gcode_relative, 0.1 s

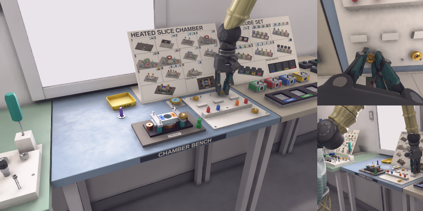R 504 -614 28, 0 0 -100, 86 51 0, 20. Base. Camera 298 285 440, 44 -76 -48, -87 -49 -2

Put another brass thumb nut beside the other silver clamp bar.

G91 G1 X1.5 Y4.0 Z12.5 A0.2 B0.4 C4.5 S0.0
